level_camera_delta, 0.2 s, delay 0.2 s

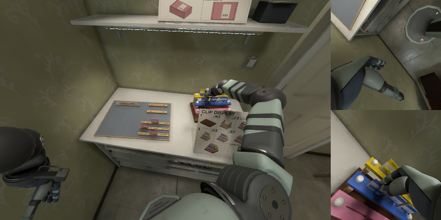R 306 558 640, -2 100 9, 10 -9 99, 0, tips 12 32 105, 20 43 106, 5 46 105, -9 36 47. L -317 381 2, -9 55 -83, 27 -79 -55, 81, tips 13 10 103, 18 -89 104, 3 -90 105, -11 -90 102. Base. Head -26 47. Camera 718, 0 73 68, 100 0 0

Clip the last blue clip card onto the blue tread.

R500500500500500500504t501497500i500506501m500504500r500500500 L500500500 B500500500
